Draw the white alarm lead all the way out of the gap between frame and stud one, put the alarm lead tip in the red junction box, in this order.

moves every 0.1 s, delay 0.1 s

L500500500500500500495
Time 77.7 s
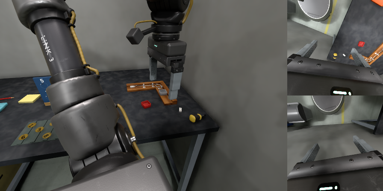C531 R577535265500600500465500593110e564475203 L514544334500600500465500593110e448481335

L501502507500502500500
L501507518500506500486
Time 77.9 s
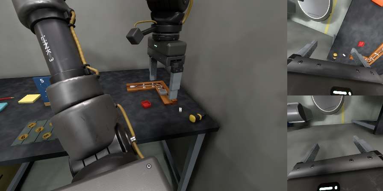C531 R577535265500600500465500593110e564475203 L514544335500600500465500594105e448481335

L502512532500510500500
L503517543500513500490
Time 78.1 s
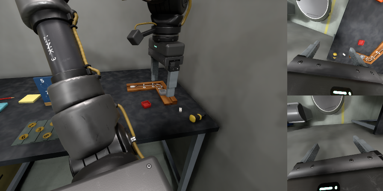C531 R577535265500600500465500594110e564475203 L514546339500600500470500595095e449481336

L504519550500515500500e512505516
L504520553501516500490e513504513
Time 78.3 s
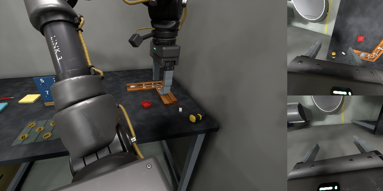C531 R577535265500600500465500594110e564475202 L515550348500600499479501598085e450483340

L505520555501516500500e516503512
L504520555501516500490
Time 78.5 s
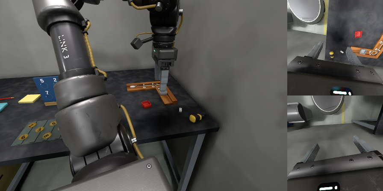C531 R577535265500600500465500594110e564475202 L516554359500600499490501600075e453484343

L504520555501517500500
L504521555501517500490
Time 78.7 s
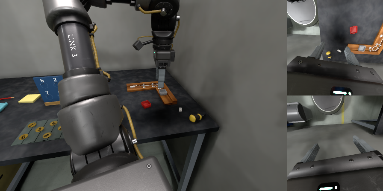C531 R577534265500600500465500594110e564475203 L517558370500600499501501600065e457485346

L505521555501517500500
L505520555502516500490
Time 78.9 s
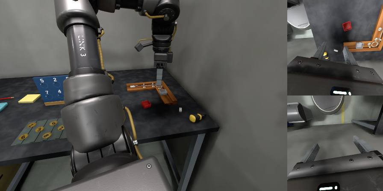C531 R577534265500600500465500594110e564475202 L518562381500600499513501599055e461487350

L505520554502516499500
L504520554501517499490
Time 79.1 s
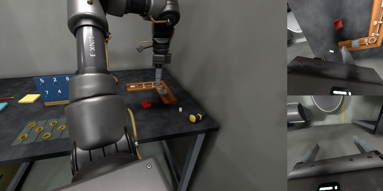C531 R577534265500600500465500594110e564475202 L519566392500600499524501597045e466489354

L504520554501517500500
L504520555501517500490
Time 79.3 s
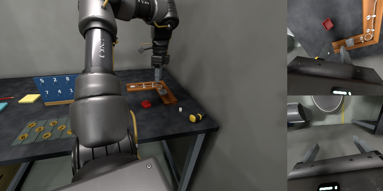C531 R577534265500600500465500594110e564475203 L519570403500600499536501593035e472491357

L505520555501516500500
L505521555501516500492
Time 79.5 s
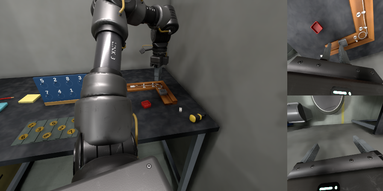C531 R577534265500600500465500594110e564475202 L520574414500600499546501589025e480494361

L505520553501516500500
L504519550501515499496
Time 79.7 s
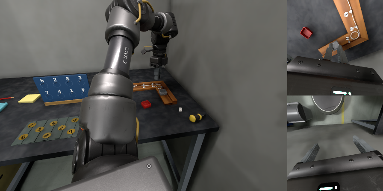C531 R577534265500600500465500594110e564475203 L521579425499600499556501583017e489499365

L504515541501513499500
L503511531501510499500
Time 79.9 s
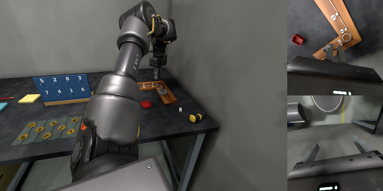C531 R577534265500600500465500594110e564475202 L521582434500600499564501577013e498506368

L502506519501506500500
hold
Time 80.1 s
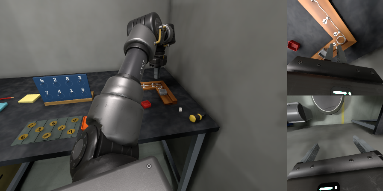C531 R577534265500600500465500594110e564475202 L522584440500600499569501573013e503512371

hold
hold
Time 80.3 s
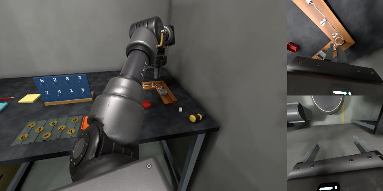C531 R577534265500600500465500594110e564475202 L522585441499600500569501572013e505515372

hold
L501511500
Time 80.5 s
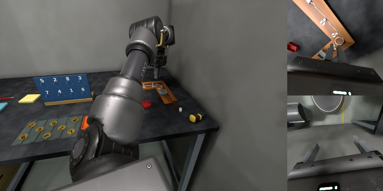C531 R577534265500600500465500594110e564475203 L522584441499600500569501572013e505514372

L501521500
L500527500
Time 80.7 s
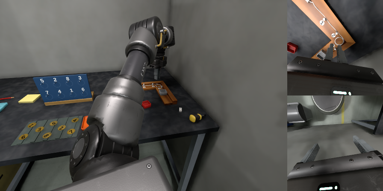C531 R577534265500600500465500594110e564475203 L522587441499600500569501572013e504515372

L500525500
L500521499
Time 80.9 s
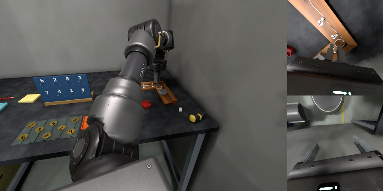C531 R577534265500600500465500594110e564475202 L522593441499600500569501572013e503517373

L500515499
L500512499
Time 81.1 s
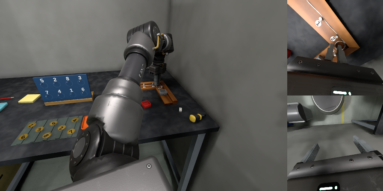C531 R577534265500600500465500594110e564475202 L522597441499600500569501572013e503518374

L500511500
L500507500
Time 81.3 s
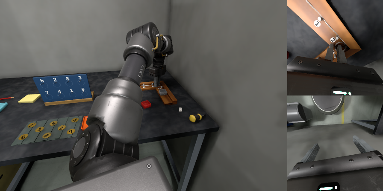C531 R577534265500600500465500594110e564475203 L522599441499600500569501572013e502519375

hold
hold
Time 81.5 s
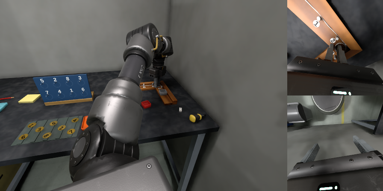C531 R577534265500600500465500594110e564475203 L522600441500600500569500572013e502520375

hold
L500500500
L499498500
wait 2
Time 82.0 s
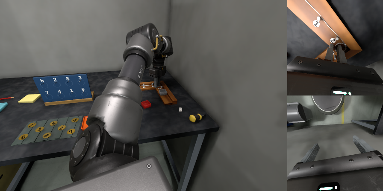C531 R577534265500600500465500594110e564475203 L522600441500600500569500572013e502520375

hold
hold
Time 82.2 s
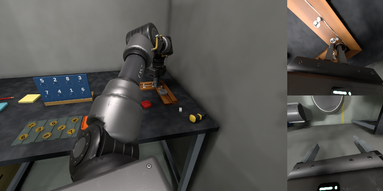C531 R577534265500600500465500594110e564475203 L522600441500600500569500572013e502520375

L501500500500500500487
hold
hold
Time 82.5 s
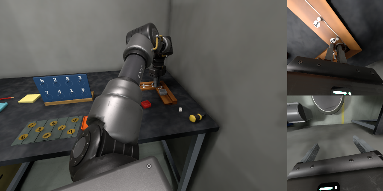C531 R577534265500600500465500594110e564475203 L522600441500600500569500572013e502520375

hold
hold
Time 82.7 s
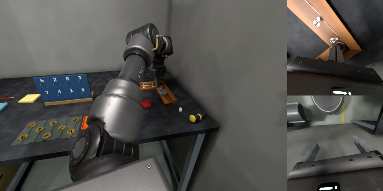C531 R577534265500600500465500594110e564475203 L522600441500600500569500572001e502520375

hold
hold
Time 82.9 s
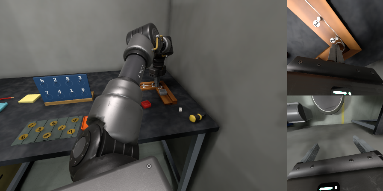C531 R577534265500600500465500594110e564475203 L522600441500600500569500572000e502520375

hold
hold
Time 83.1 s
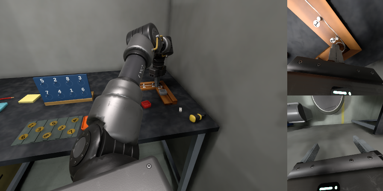C531 R577534265500600500465500594110e564475203 L522600441500600500569500572000e502520375

hold
hold
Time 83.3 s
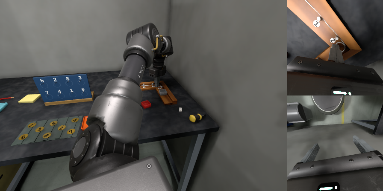C531 R577534265500600500465500594110e564475203 L522600441500600500569500572000e502520375

hold
hold
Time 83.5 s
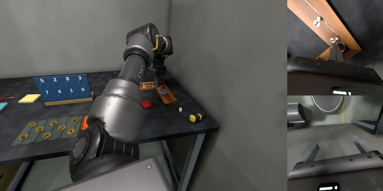C531 R577534265500600500465500594110e564475203 L522600441500600500569500572000e502520375

hold
hold
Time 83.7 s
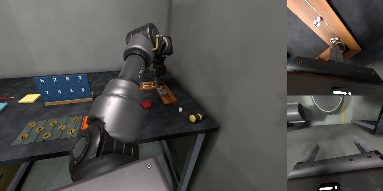C531 R577534265500600500465500594110e564475203 L522600441500600500569500572000e502520375

hold
hold
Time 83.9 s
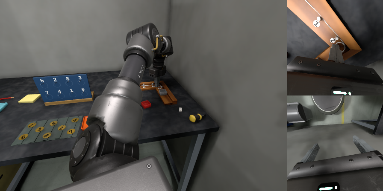C531 R577534265500600500465500594110e564475203 L522600441500600500569500572000e502520375

hold
hold
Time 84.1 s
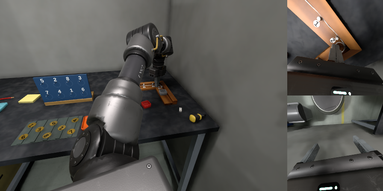C531 R577534265500600500465500594110e564475203 L522600441500600500569500572000e502520375

hold
hold
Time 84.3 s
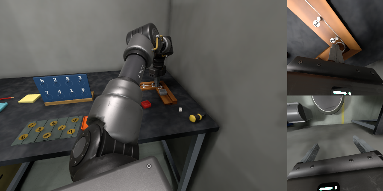C531 R577534265500600500465500594110e564475203 L522600441500600500569500572000e502520375

hold
hold
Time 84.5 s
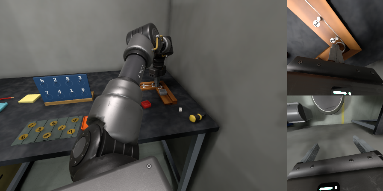C531 R577534265500600500465500594110e564475203 L522600441500600500569500572000e502520375

hold
hold
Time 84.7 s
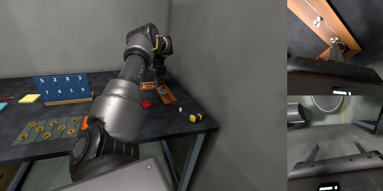C531 R577534265500600500465500594110e564475203 L522600441500600500569500572000e502520375

hold
hold
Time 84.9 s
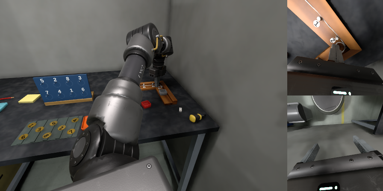C531 R577534265500600500465500594110e564475203 L522600441500600500569500572000e502520375

hold
hold
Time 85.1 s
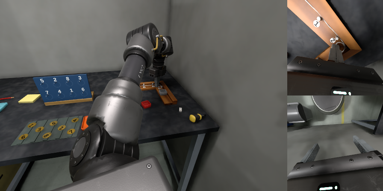C531 R577534265500600500465500594110e564475203 L522600441500600500569500572000e502520375

hold
hold
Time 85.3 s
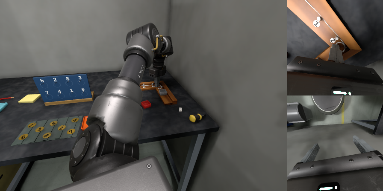C531 R577534265500600500465500594110e564475203 L522600441500600500569500572000e502520375

hold
hold
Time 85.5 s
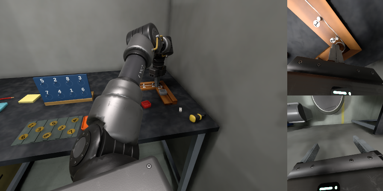C531 R577534265500600500465500594110e564475203 L522600441500600500569500572000e502520375

hold
hold
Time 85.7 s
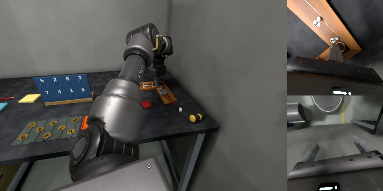C531 R577534265500600500465500594110e564475203 L522600441500600500569500572000e502520375

hold
hold
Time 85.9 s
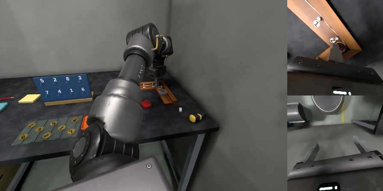C531 R577534265500600500465500594110e564475203 L522600441500600500569500572000e502520375

hold
hold
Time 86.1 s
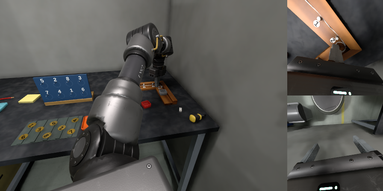C531 R577534265500600500465500594110e564475203 L522600441500600500569500572000e502520375

hold
hold
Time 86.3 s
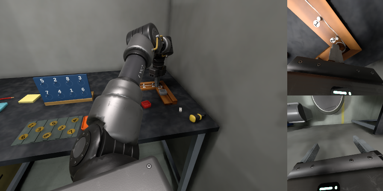C531 R577534265500600500465500594110e564475203 L522600441500600500569500572000e502520375

hold
hold
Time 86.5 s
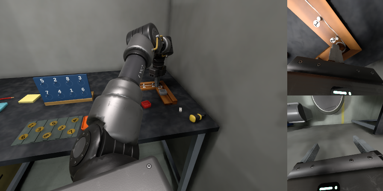C531 R577534265500600500465500594110e564475203 L522600441500600500569500572000e502520375

hold
hold
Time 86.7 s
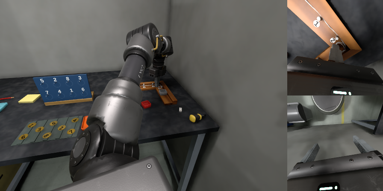C531 R577534265500600500465500594110e564475203 L522600441500600500569500572000e502520375

hold
hold
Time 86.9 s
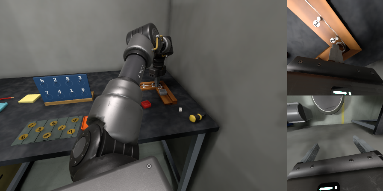C531 R577534265500600500465500594110e564475203 L522600441500600500569500572000e502520375

hold
hold
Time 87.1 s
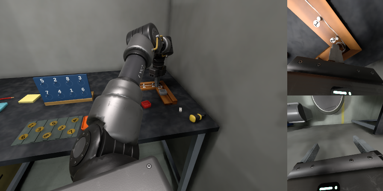C531 R577534265500600500465500594110e564475203 L522600441500600500569500572000e502520375

hold
hold
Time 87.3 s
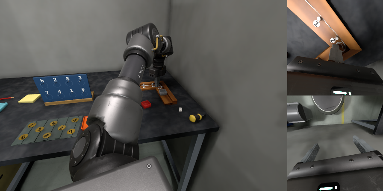C531 R577534265500600500465500594110e564475203 L522600441500600500569500572000e502520375

hold
hold
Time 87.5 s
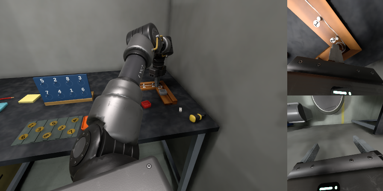C531 R577534265500600500465500594110e564475203 L522600441500600500569500572000e502520375

hold
hold
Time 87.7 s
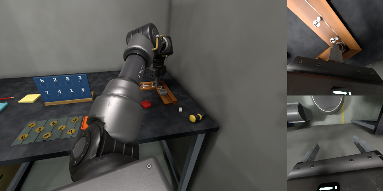C531 R577534265500600500465500594110e564475203 L522600441500600500569500572000e502520375

hold
hold
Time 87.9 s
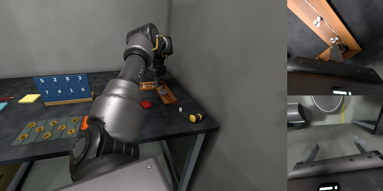C531 R577534265500600500465500594110e564475203 L522600441500600500569500572000e502520375

hold
hold
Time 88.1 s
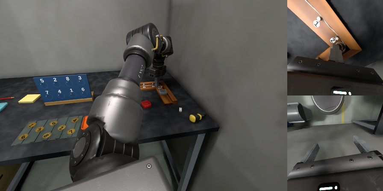C531 R577534265500600500465500594110e564475203 L522600441500600500569500572000e502520375

hold
hold
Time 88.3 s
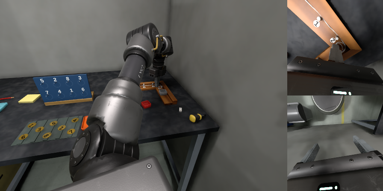C531 R577534265500600500465500594110e564475203 L522600441500600500569500572000e502520375

hold
hold
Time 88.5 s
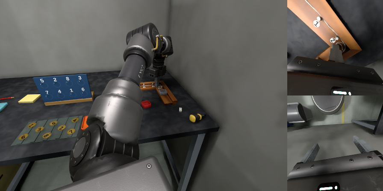C531 R577534265500600500465500594110e564475203 L522600441500600500569500572000e502520375

hold
hold
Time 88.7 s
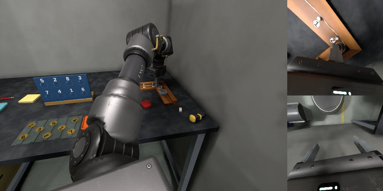C531 R577534265500600500465500594110e564475203 L522600441500600500569500572000e502520375

hold
hold
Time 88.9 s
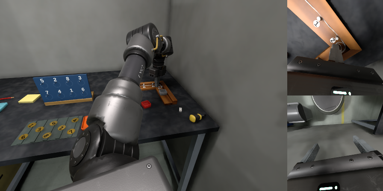C531 R577534265500600500465500594110e564475203 L522600441500600500569500572000e502520375

hold
hold
